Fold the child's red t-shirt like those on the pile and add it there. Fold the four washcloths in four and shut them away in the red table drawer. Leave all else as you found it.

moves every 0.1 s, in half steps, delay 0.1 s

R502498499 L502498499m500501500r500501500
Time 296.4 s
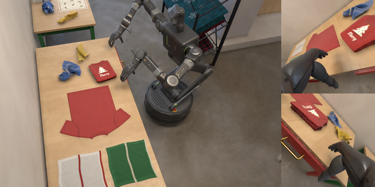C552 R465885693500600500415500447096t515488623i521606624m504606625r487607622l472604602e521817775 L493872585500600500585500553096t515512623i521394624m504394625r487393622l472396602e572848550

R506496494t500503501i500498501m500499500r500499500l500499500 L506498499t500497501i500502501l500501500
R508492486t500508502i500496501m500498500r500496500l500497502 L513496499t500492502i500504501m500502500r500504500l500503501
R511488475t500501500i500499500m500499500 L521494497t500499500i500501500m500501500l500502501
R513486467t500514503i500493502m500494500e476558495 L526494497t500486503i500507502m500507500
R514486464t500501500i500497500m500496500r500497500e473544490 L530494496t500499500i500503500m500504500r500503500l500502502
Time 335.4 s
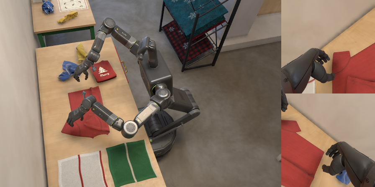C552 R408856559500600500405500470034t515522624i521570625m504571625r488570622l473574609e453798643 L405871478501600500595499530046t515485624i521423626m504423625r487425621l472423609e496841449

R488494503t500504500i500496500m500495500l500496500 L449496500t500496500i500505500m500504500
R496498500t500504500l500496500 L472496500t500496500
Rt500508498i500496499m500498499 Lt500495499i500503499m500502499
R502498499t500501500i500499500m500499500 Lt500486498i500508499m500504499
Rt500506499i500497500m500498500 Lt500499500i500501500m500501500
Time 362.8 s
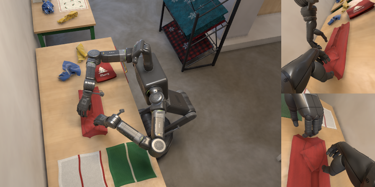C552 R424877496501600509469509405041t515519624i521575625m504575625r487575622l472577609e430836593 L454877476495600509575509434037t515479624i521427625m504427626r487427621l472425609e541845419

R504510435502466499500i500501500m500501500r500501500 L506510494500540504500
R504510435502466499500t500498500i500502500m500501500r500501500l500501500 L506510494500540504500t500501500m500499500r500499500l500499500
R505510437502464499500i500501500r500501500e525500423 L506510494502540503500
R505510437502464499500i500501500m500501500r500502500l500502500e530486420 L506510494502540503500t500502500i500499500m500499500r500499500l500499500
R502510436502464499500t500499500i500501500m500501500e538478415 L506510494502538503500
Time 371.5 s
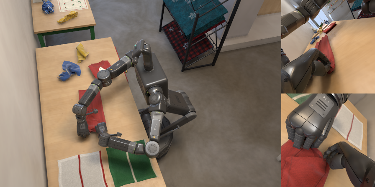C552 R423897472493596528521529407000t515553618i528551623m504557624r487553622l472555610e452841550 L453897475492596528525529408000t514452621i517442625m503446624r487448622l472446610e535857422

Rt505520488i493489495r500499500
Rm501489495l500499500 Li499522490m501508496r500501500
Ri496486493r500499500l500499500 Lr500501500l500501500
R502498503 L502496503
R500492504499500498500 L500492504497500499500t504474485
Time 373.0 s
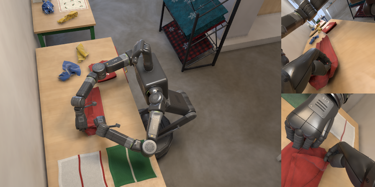C552 R422886476496598518522518404000t515564614i522543620m504552623r487550622l472552610e441836564 L452886480495598517526518405000t516450620i521442626m503447624r488450622l473448610e528853422

Ri498493496
Ri499491495
Ri499491495
L500498504m501508497
Rt506509495
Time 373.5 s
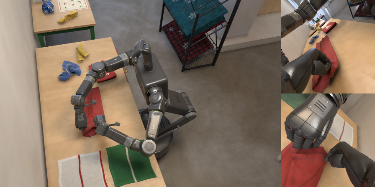C552 R422885476496598517521518404000t512564613i520544621m503553624r487550622l472552610e441836564 L452885481495598517526518405000t515450620i521442626m503447623r488450622l473448610e528852422

Rt506505497i500493497m501494497
Rt504498502i501498498m501496498 Lr500501500
Rt502491506i502502499m501499499 Ll500501500
Rt501485510i502506501m500501500
R501498502497500499500t500483510i502507501r500501500l500501500 L502502499
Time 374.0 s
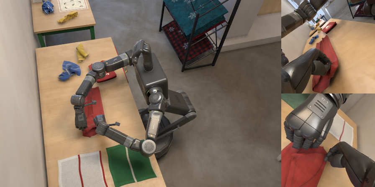C552 R422885477496598517521518404000t514564614i522545620m503553624r487550622l472552610e441836564 L452885481495598517526518405000t515450620i521442626m503447624r488451622l472448610e528853422

Rt499479511i502507502m500502501r500503500l500503500 L503510494
R503500501496500500500t498472511i503511502m500504501r500507500l500505500 L506522487501500502500
R503502501496500500500t498475509m500503501r500504500 L508532482503500501500e521504497
R502502499495500499500t498477506i502512502m500507501r500507500l500506500 L509536481503500501500e520502498
R502502499495498499500t497476506i503508502m500505501r500502500 L508532482503500501500
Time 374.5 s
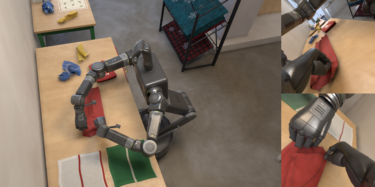C552 R422885476497599515521515403000t514559620i524551621m503554624r487556622l472557609e440837565 L452889478495598518526519405000t515450620i521442626m503447624r488451622l472449610e530853421

R503502498495500499500i502507502m500506501r500503500l500504500 L506524487
R504502500495500499500t496478506i502507502m500505501r500502500l500503500 L505514493
R503502501495500499500t499486502i500506502m501506501r500505500l500505500 Lt504479488i499521491m501507497r500499500l500499500
R501502502495500499500t501493500i499504502m501503500r500503500l500503500 Lt502492496i500514495m501503498r500497500l500497500
R503502501495500499500t502495499i498503501m501503500r500504500l500503500 L499496503497500499500t500512503i500500499m501494501r500489500l500493500
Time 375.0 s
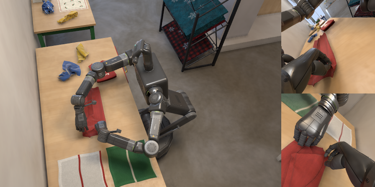C552 R422887475498599510522510403015t511532626i526562623m503562625r487562622l472564610e440839567 L454895475495598519526520406000t515450620i521442626m503447624r488450622l472449610e533854421

R502502499t502498499i498502501r500502500 L499494503495500499500t499515504i500499499r500494500
R502502499496500500500t501497499i498502500m500503500r500503500l500503500 L500494504495500499500t499519504i499498499m500492501r500492500l499491500
R502502499496500500500t501498499 L500494504495500499500t500513502i499496499r500495500l500496500
R503502501t501495499i498504500m500505500r500505500l500505500 L500492504495500499500i500495500m500495500r500494500l500493500
R503502501497500499500t501498500i499503501m500502500r500503500l500502500 L501490506495500499500i500495500r500495500
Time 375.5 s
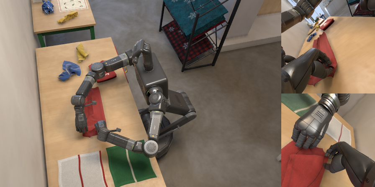C552 R422888474498600507521507403022t513528625i523565624m504565625r487565622l472568610e439840568 L453894475496599516526517405013t515468624i521440625m504439626r488440622l472439610e532854421

R503504501495500499500t501495500i499505501m500505500r500505500l500505500 L501490506495500499500t500503500i500495501m500495500r500495500l500493500
R503504501t501499500i499501501m500501500r500501500l500501500 L501490509492502498500i500496500r500496500
R503504501495498499500t501495500i499504500m500505500r500505500l500505500 L500488512490502499500t500505500i500495500m500495500r500495500l500494500
R503504501t501500500i499500500m500501500r500501500l500500499 L499486514490502499500m500496500r500496500
R501506502496498500500t501496500i500504500m500504500r500504500l500504500 L501486513492502498500t500505500i500496500m500496500r500496500l500496500
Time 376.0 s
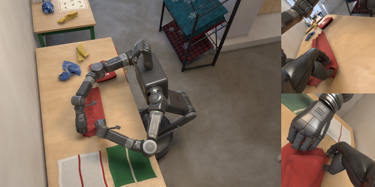C552 R422889474500600503522503403034t515523625i521571625m504571625r487572622l472573610e439843569 L453892477497600509526510404027t515474624i521432625m504432625r488432622l472430610e529852422

R501504502t500497500i500503500 L501488513494502497500t500506500i500495500m500494500r500494500l500494500
R501502502497500499500 L502490511
Li500497500m500497500r500497500
L502498503498500501500
L501498502
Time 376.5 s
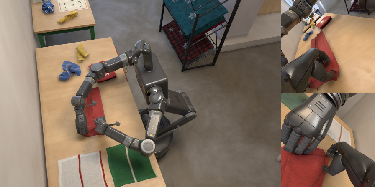C552 R422890473500600501523501403040t515520625i521574625m504574625r487574622l472576610e439844569 L453890478499600506525506403039t515480624i521426625m504426625r488425622l472423610e527852422

hold
R502498503
R502506503 L497506502500504500500
R501512506 L494512501500506500500
R501518506 L493518500500508500500
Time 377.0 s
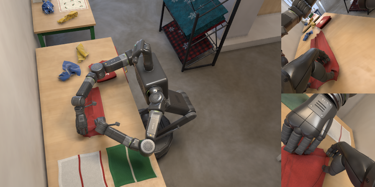C552 R423892473500600501523501403040t515520625i521574625m504574625r487574622l472576610e439845569 L452892478499600505523506403040t515480624i521426625m504426626r488425622l472423610e526853422

R501514506 L493516500500508500500
R503508505
hold
R502498503
hold
hold
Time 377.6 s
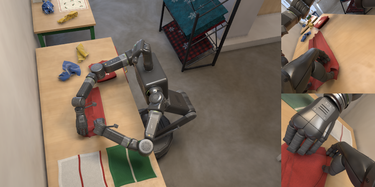C552 R423894474500600501523501403040t515520625i521574625m504574625r487574622l472576610e439846570 L452894478499600506519506402040t515480624i521426625m504426626r488425622l472423610e524854423

R501500502 L501500502
R501502502 L501502502
R502504503 L501506502
R502506503 L501508502
R502510503 L501510502
R501510502 L501510502
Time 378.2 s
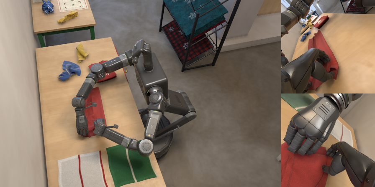C552 R423896474500600501523501403040t515520625i521574625m504574625r487574622l472576610e439847570 L451896478499600506519506402040t515480624i521426625m504426626r488425622l472423610e524854423

R501508502 L501508502
R501506502 L501506502
R501506502
hold
hold
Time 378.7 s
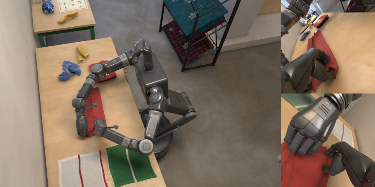C552 R423897474500600501523501403040t515519624i521574625m504574625r487574622l472576610e439848570 L451897478499600505519505402039t515480624i521426625m504426625r488425622l472423610e524855423

R500504504t501502500r500498500l500498500 L500504504t500499500m500501500r500502500l500502500
Rt501510499i500496500m500498500r500494500l500495500 Lt501492499i500503500m500502499r500506500l500506500
R500504507t502522495i499490498m500495499 L501504506t501481496i500509499m500505499
Rt503533489i499483496m500491498 L501504506t503469491i499515497m500508498
R501504506t504534486i499481494m501489497r500497500l501496500 Lt504466486i499519494m500511497r500503500l500503500
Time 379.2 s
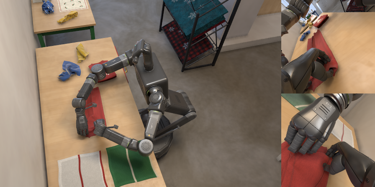C552 R422897475500600502523502403022t516532622i521568624m504571624r487569622l472572610e439848570 L451897478499600505519505402024t516469622i521431625m504429625r488431622l472429610e524855423

Rt502520491i500487496r500496500l501495500 L500502504t503476490i500516495m500510498r500504500l500504500
R501500506t501509497i500491498m500495499r500495500l500494500 L500500504503500501500t501491497i500510498m500507499r500505500l500506500
Rt501505499i500492498m500497500r500495500 L501500506t500496500i500508499r500505500
R500500507t500503500i500493499l500497500 Lt500499501i500507499m500504500r500505500l501505499
R500500507499500498500t500502501m500497501r500496500l500497500e498496504 Lt499501501i500505499r500504500l501504499
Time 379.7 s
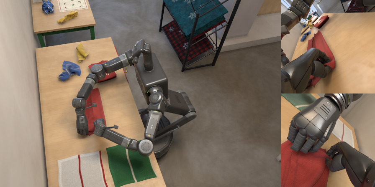C552 R423898475500600501523501403002t517546619i521562624m504563623r487563622l472565610e438848571 L451897479498600507519507402000t517454619i521439624m504437624r488438622l472436609e524855423

Rt500501501i500494499l500497500 L500502504502500499500t499504502i500503499m500502500r500504500l500504500
R499500505t500503499i500493498m500497500r500497500l500497500 L501502506i500502500
R500502507500500500500t500505498i500492498m500497499r500497500l500497500 L501502506503500501500
R498502508t500507498i500491498m500496499 Lt500498500i500503499m500502500
R498502508498500501500t501512495i499488497m500495499 L502502503503500501500t501489496i499508497m501505499
